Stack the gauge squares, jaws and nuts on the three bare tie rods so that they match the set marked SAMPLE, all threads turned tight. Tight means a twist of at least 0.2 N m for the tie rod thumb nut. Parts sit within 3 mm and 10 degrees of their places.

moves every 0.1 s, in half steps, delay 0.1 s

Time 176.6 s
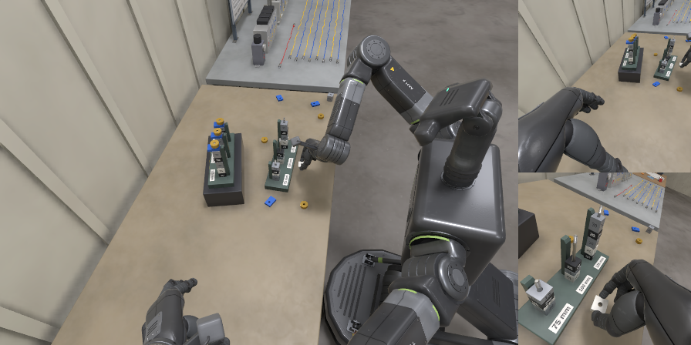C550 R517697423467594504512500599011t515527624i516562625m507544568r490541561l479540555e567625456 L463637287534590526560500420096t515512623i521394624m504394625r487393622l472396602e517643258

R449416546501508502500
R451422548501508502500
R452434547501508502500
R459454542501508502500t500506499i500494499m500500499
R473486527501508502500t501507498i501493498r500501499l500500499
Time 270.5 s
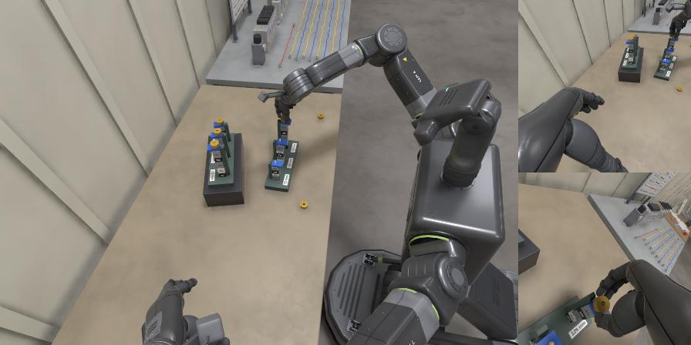C550 R503677457500600500474500597023t510527624i524563625m506566626r490541558l479541552e581623469 L463637287534590526560500420096t515512623i521394624m504394625r487393622l472396602e517643258

Rt503497500i500506500m500504499l500499505
Rt503499500m500501499r500499503
R503498500500496500500r500500502l500500503
R504498502500476500500m500499500r500500502e518498512
R504498502500450500500r500500502l500500502
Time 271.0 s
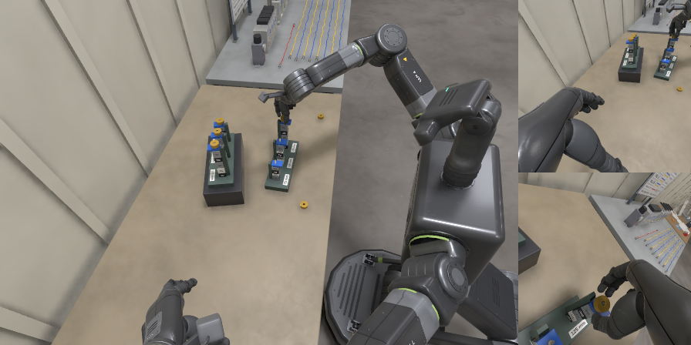C550 R503677457500600500471500596033t514523624i524570625m506571625r490540563l478539557e581623469 L463637287534590526560500420096t515512623i521394624m504394625r487393622l472396602e517643258

R506496501500426500500r500500502l500500502
R506498501498410501500r500500502
R504498502498406501500
R504498502498406501500r500501501e555540542
R504498502500410503500
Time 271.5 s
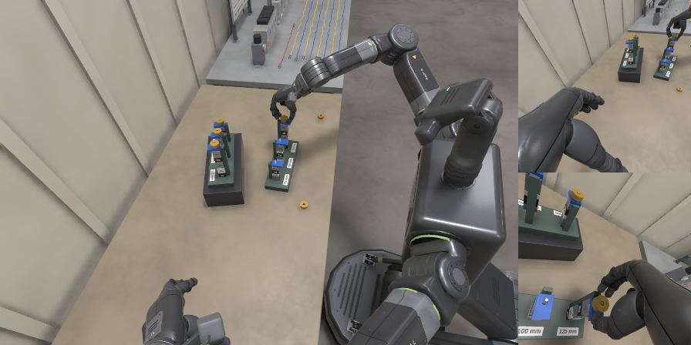C550 R504677457501600500413501550032t514523624i524570625m506570625r490540565l478539559e595630480 L463637287534590526560500420096t515512623i521394624m504394625r487393622l472396602e517643258

R504498502500422503500
R501498502498452501500
R501498502
R503498500500498500500
hold
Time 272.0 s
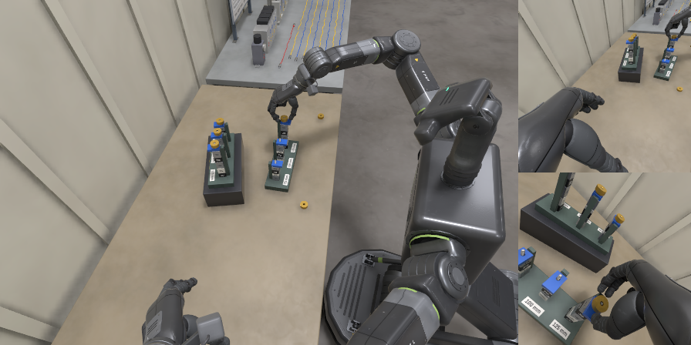C550 R504677457500600500400500505032t515523624i524570625m506570625r490540566l478539559e601638485 L463637287534590526560500420096t515512623i521394624m504394625r487393622l472396602e517643258

Rt500503500i500499500m500497500
Rt500505500i500497500m500495500
R506498501m500495500
Rt500504500i500497500m500495500
Rt500504500i500497500m500495500
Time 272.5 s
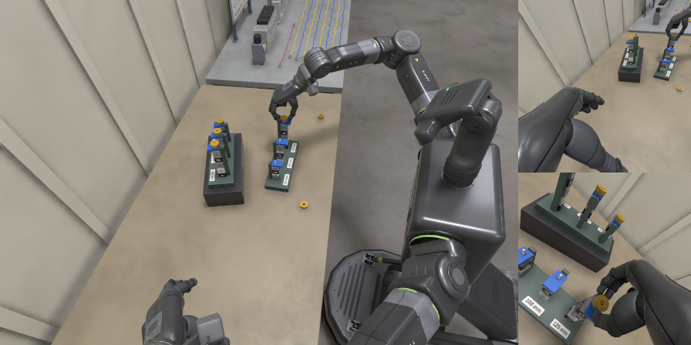C550 R504677457500600500400500506024t515527624i524567625m506566625r490540566l478539559e602638486 L463637287534590526560500420096t515512623i521394624m504394625r487393622l472396602e517643258

Rt500504500i500497501m500500499
R503498500500504500500t500499500i500497500m500500499
R503498500500522500500i500496500
R502498499500544500500t500501500i500499500
R502498499500554500500t501510498i499496499m500496499r500500499l501500499
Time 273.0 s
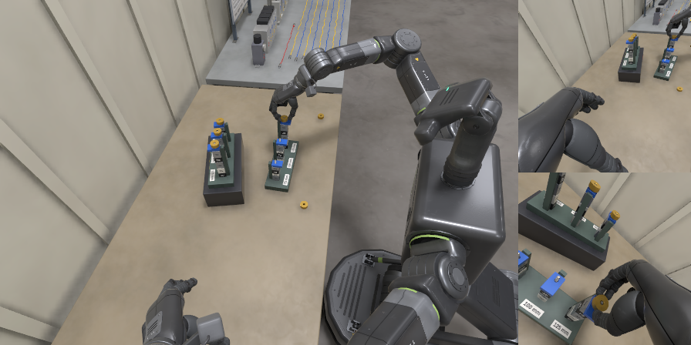C550 R504677457500600500402500517022t515528624i524564625m506566625r490540566l478539559e601637485 L463637287534590526560500420096t515512623i521394624m504394625r487393622l472396602e517643258

R501498502501556502500t502514496i499494498m500494498r500500497l501500497e479468478
R501498502501556502500t502515496i499493498m499493498
R501498502500556500500t503515496m499492497r500500497
R502498503500556500500t504517495i498493498m499490496r500500497l501500497
R502498503500552500500t506519494i498492497
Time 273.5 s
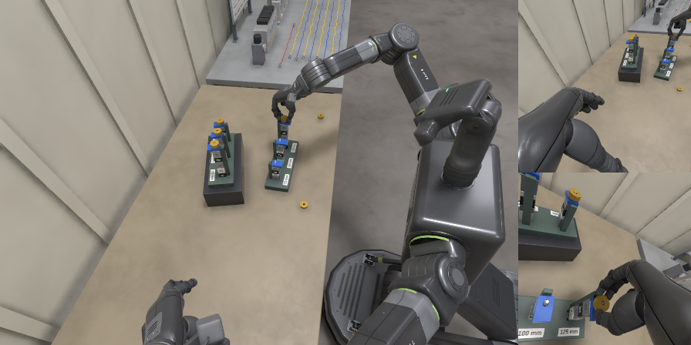C550 R504677457500600500423500564018t512531624i524562625m506565625r490540562l479539557e595629479 L463637287534590526560500420096t515512623i521394624m504394625r487393622l472396602e517643258

R501498502500532500500t507521493i498491497m500490496r500500497
R501498502500512500500t509521493r499500497l500500498
hold
Rt511521493r500501498l500501498
Rt508516495i498494498m499492497
Rt503505499i499498499m500497499r500501500l501500500
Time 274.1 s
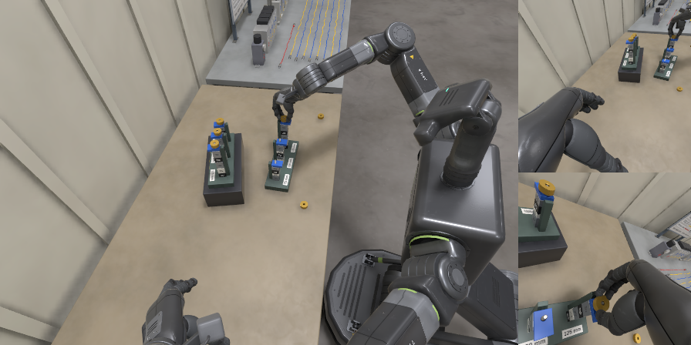C550 R504677457500600500437500578017t510531624i525561625m507564625r490540558l479540552e590626476 L463637287534590526560500420096t515512623i521394624m504394625r487393622l472396602e517643258

Rt500499500i500501500m500501500r500499501l500499501
Rt500499500
Rt501499500i500502500m500502500
Rt501498500i500503500m500503500
Rt502494500i500507500m500506500r500500501l500500501
Rt504488500i500513500m500511500r500500503l500500503
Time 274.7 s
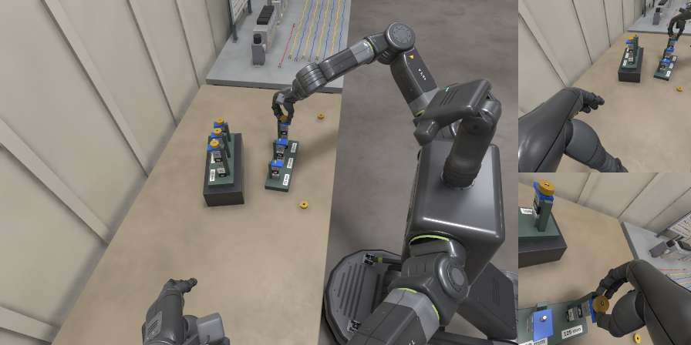C550 R504677457500600500437500578023t509527624i525564625m507567625r491540559l479539553e590626476 L463637287534590526560500420096t515512623i521394624m504394625r487393622l472396602e517643258

Rt504490500m500508500r500500503
Ri499507500
Rt502498500r500500502l500500502
Rr500500502
R504496502
R506486505500498500500r500500502l501500502
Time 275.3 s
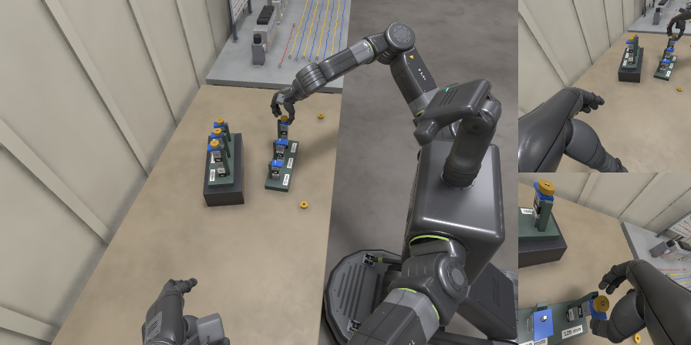C550 R504677457500600500437500578045t514517624i524576625m507576625r491540563l478539557e590626476 L463637287534590526560500420096t515512623i521394624m504394625r487393622l472396602e517643258

R513478511500496500500
R531488530500494500500r500500502e537502518
R550504553500494500500l500500501e560516533
R562520569500492500500e575532543
R568532574500492500500
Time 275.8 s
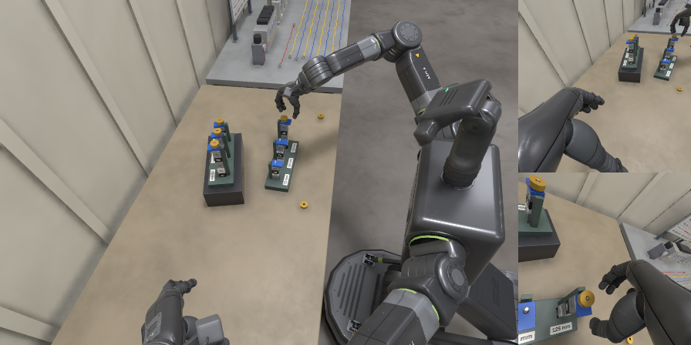C550 R510675463500600500434500575045t514516624i524576625m507576625r491540565l479539559e598627480 L463637287534590526560500420096t515512623i521394624m504394625r487393622l472396602e517643258

R567538573500492500500
R567544570500492500500
R567546570500492500500
R568548572500492500500
R566550571500492500500
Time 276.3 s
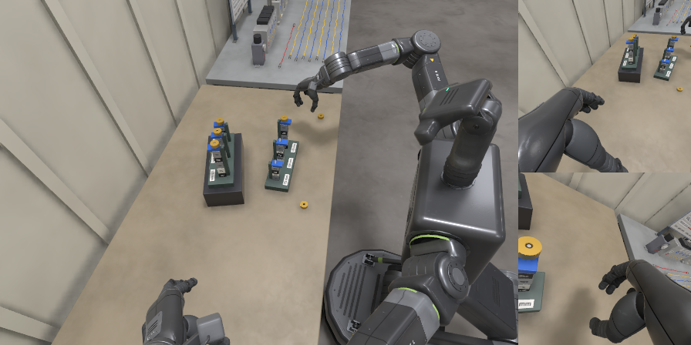C550 R528686482500600500429500570045t514516624i524576625m507576625r491540566l479539559e622643490 L463637287534590526560500420096t515512623i521394624m504394625r487393622l472396602e517643258

R563552568500492500500
R557552563500492500500
R550554553500492500500
R534548534500492500500
R518538519500494500500
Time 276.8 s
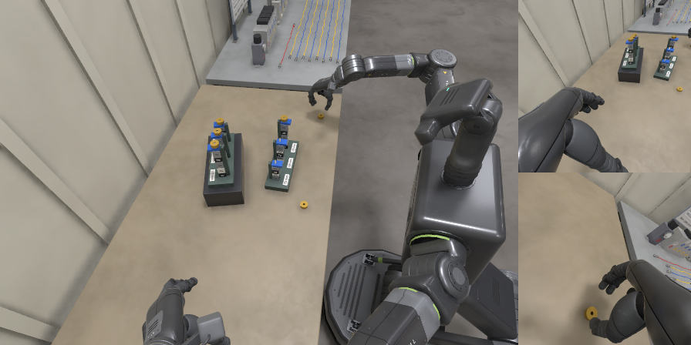C550 R544701500499600500423500564045t514516624i524576625m507576625r491540566l479539559e642661490 L463637287534590526560500420096t515512623i521394624m504394625r487393622l472396602e517643258

R509520509
hold
hold
hold
hold
hold
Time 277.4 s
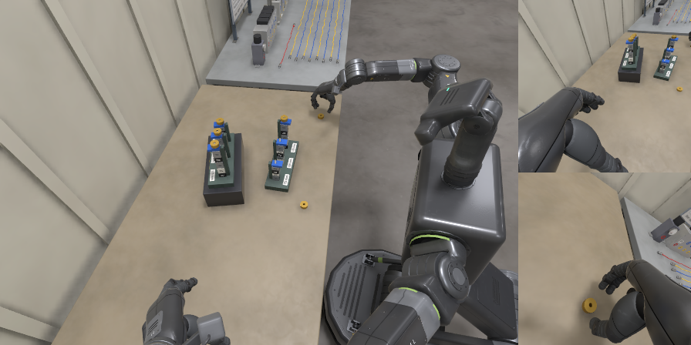C550 R546706502500600500422500562045t514516624i524576625m507576625r491540566l479539559e645664490 L463637287534590526560500420096t515512623i521394624m504394625r487393622l472396602e517643258

R499498498
hold
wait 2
R500518500t501505500i500496500m500495500
R498538501
R501544502
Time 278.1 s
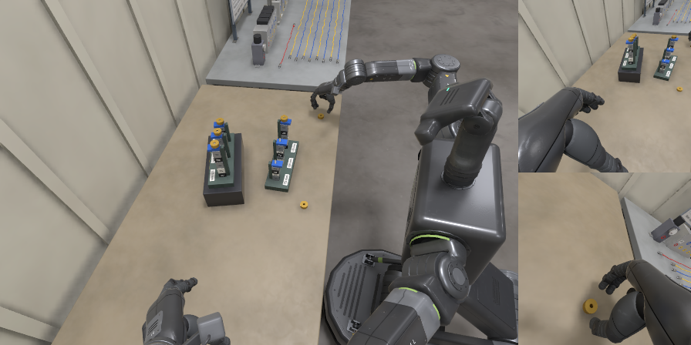C550 R546708502500600500422500562043t514517624i524575625m507576625r491540566l479539559e644664490 L463637287534590526560500420096t515512623i521394624m504394625r487393622l472396602e517643258

R501542502t500504500i500497500m500496500
R502526499i500497500m500496500
Rt500503500m500496500
R502498499500498500500t500503500i500497500m500496500
Rt500503500m500496500
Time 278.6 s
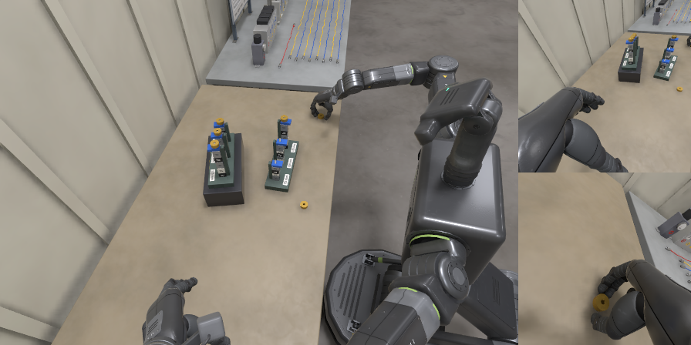C550 R545717502500600500422500562031t515523624i524570625m507568625r491540566l479539559e644665490 L463637287534590526560500420096t515512623i521394624m504394625r487393622l472396602e517643258

Rt500503500i500497500m500496500
Rt500503500i500497500m500495500
Rt500503500m500495500
R501496502t500504500i500497500m500495500
R500482500t500499500i500497501m500501500
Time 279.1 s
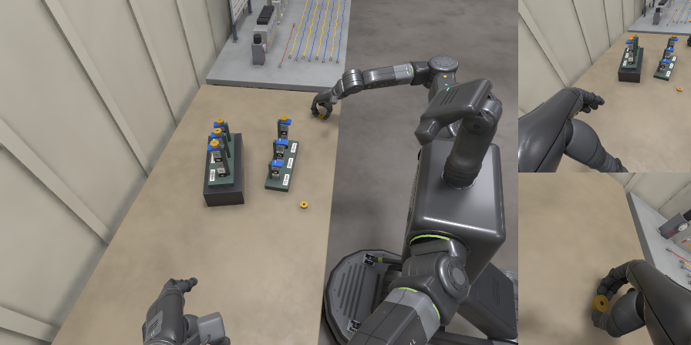C550 R545717502500600500421500561022t515527624i524566625m507563625r491540566l479539559e644665490 L463637287534590526560500420096t515512623i521394624m504394625r487393622l472396602e517643258

R499464496500496500500
R491442484500492500500i500496500
R482426471500490500500i500494500
R469420453502488499500i500494500
R461424442502488499500i500495500
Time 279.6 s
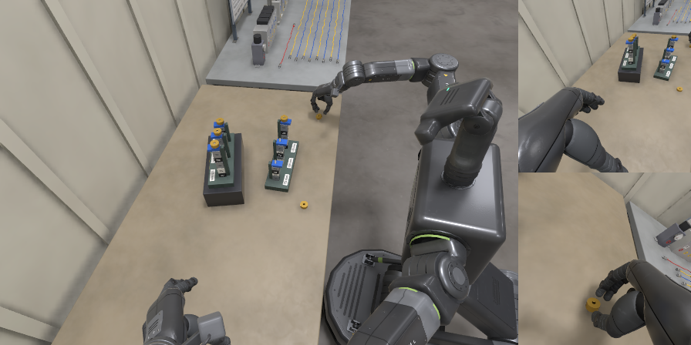C550 R543705499500600500418500558021t515526624i524561625m507564625r491540566l479539559e642663490 L463637287534590525560500420096t515512623i521394624m504394625r487393622l472396602e517643258

R455428434500490500500i500494500
R453432431498490501500i500494500
R450436427500488500500t500501500m500499500
R452440426500488500500t500507499i499498499m500496499
R451442424500488500500t500503500i500498499m500497500e435444488
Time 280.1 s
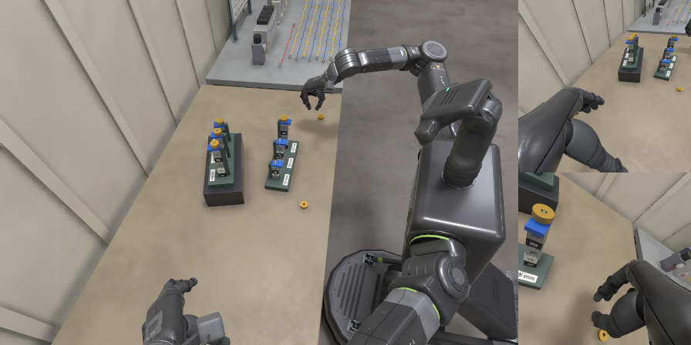C550 R530686481500600500412500548017t515526624i524552626m507564625r491540566l479539559e627650491 L463637287534590525560500420096t515512623i521394624m504394625r487393622l472396602e517643258

R449444426500488500500t500505500i500499500m500495500e436442482
R450448423498488501500t500503500m500496500e432448477
R449452421498490501500t500504500m500495500e431452473
R447456420500490500500t500504500m500495500e430450467
R447462420500488500500t500504501m500495500
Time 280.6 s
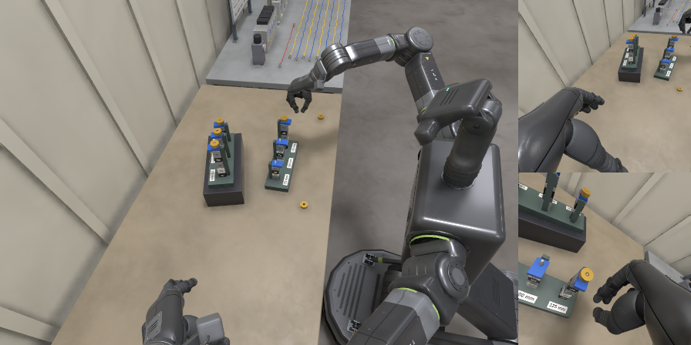C550 R516672460500600500408500539006t515532624i524551626m507557625r491540566l479539559e609636486 L463637287534590526560500420096t515512623i521394624m504394625r487393622l472396602e517643258

R445476416498488501500t500504501m500495500
R446496421498488501500t500505500
R461526442498488501500t500506500
R478550466500490503500t500504499i500499499m500499499
R493550487500490503500t500508497i499496498m499496498r499501499l500501499
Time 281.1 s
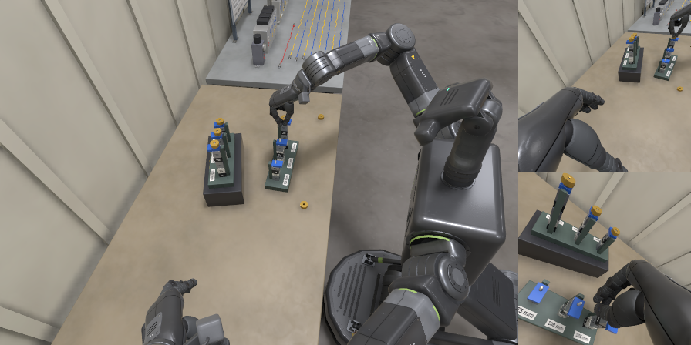C550 R501669439501600500404501528000t515539625i524550626m507551625r491540566l479539559e590629477 L463637286534590526560500420096t515512623i521394624m504394625r487393622l472396602e517643258

R502536499500492500500t501513495i498494498m499494497r500500497l501500497
R504516502500496500500t501511496r500500497l501500497
R503504500t500503500i500498500m500499500r500500497l501500497
Rt500502499r500500497l500500497
Rl500501498
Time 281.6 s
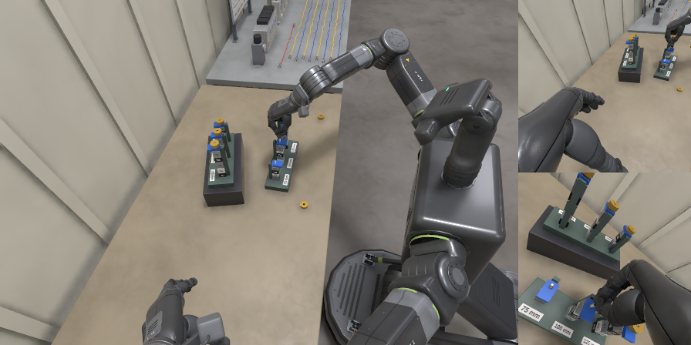C550 R500678438500600500403500523000t515542624i523550626m506549625r490540563l479539556e589632479 L463637287534590526560500420096t515512623i521394624m504394625r487393622l472396602e517643258

Rt500503499i499499499r500501499
Rt500504499i499499499l500501500
R504498502
Re504494499
R504498502
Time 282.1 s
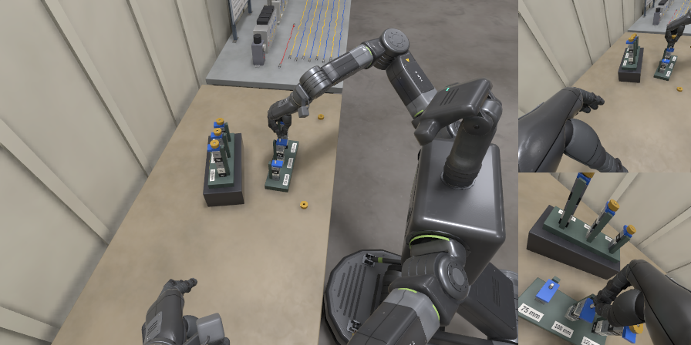C550 R500678438500600500403500523000t514540624i523548625m506550625r490541561l479540555e589632479 L463637287534590526560500420096t515512623i521394624m504394625r487393622l472396602e517643258

hold
hold
R506476505t501502499i501504501m500501500
R512454513500502500500t501492500i502513502m500512501r500500502l500500502
R530454538500504500500t501481500i502523502m501521501r500500504
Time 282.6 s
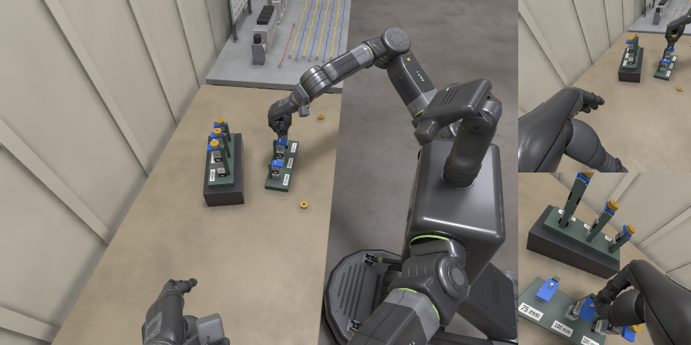C550 R500676438500600500403500523000t514540624i523548625m506550625r490541561l479540555e590631478 L463637287534590526560500420096t515512623i521394624m504394625r487393622l472396602e517643258

R547470565500504500500t500478500i502525501m500524500r500500505
R557486580500504500500i500519498m500517499r500499503l500500502
R562500586500506500500i499511498e576528534
R563512588500506500500t500497500m500503500e578532530
R562518586500504500500l500499501e576540527
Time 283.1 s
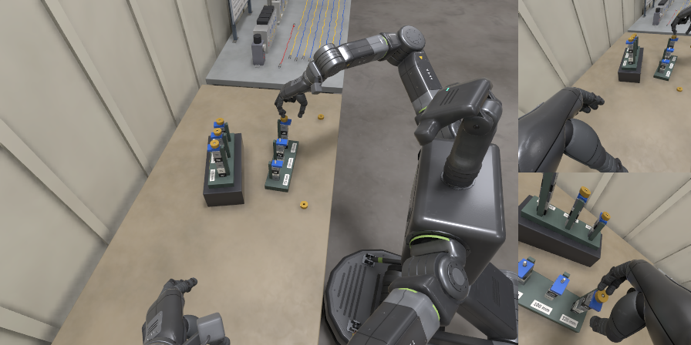C550 R512670455500600500404500527042t515518624i524575626m506576625r491540566l478540558e605635485 L463637287534590526560500420096t515512623i521394624m504394625r487393622l472396602e517643258

R560522585500504500500e572544522
R560526585500506500500
R559530583500506500500l501500501
R559536583
R558540581502504499500
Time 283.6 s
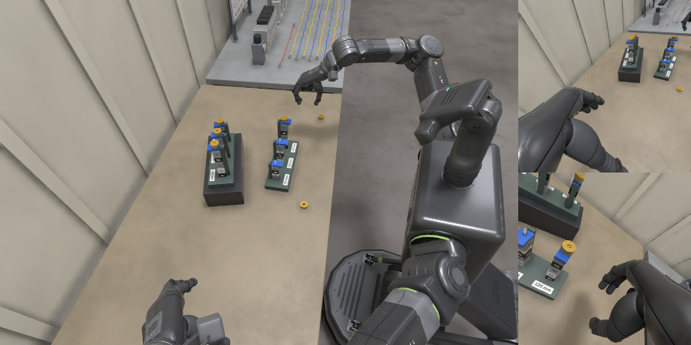C550 R528677478499600500405500532045t515517624i524577625m506577625r491540566l479539559e626648491 L463637287534590526560500420096t515512623i521394624m504394625r487393622l472396602e517643258

R557544577502506499500
R554554572500506500500
R547562565500506500500
R536572550
R523576533500504500500
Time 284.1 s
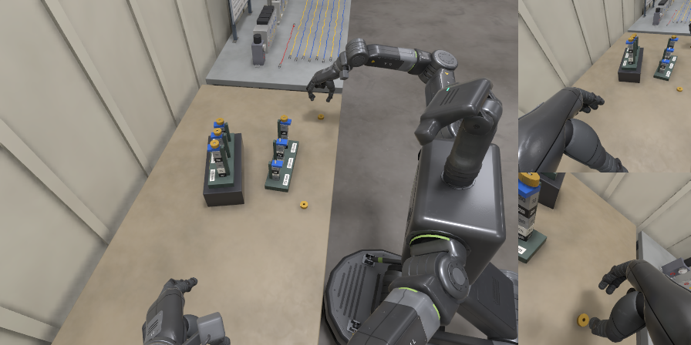C550 R543691498500600500407500536045t515517624i524577625m506577625r491540566l479539559e642662490 L463637287534590526560500420096t515512623i521394624m504394625r487393622l472396602e517643258

R513566515500506500500
R506548505
R502524499
hold
hold
